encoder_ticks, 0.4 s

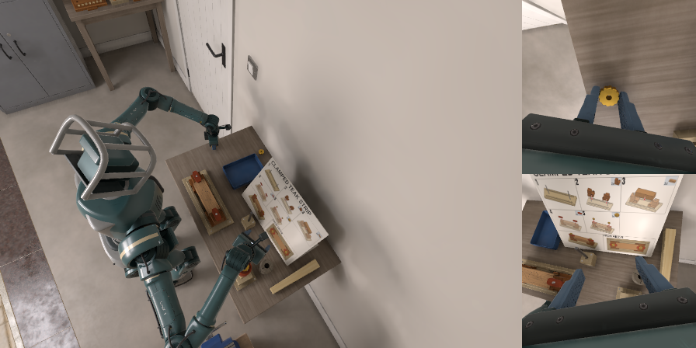R joints 113 99 -94 129 -87 68 10, 398 -353 1100, 57 24 -79, 38 -92 -1, 82. L joints 77 46 -100 84 -98 70 19, 504 275 823, 1 2 -100, -37 -93 -2, 31. Torso joints 414. Base. Camera 172 -546 2189, 31 35 -88, 86 -50 10
3330,3170,976,3519,1060,2827,2162,82,2929,2568,908,3000,931,2849,2264,31,414,0,0,2048

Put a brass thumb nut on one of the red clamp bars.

3330,3171,976,3519,1059,2827,2162,82,3008,2606,909,3125,956,2917,2336,0,414,0,0,2048
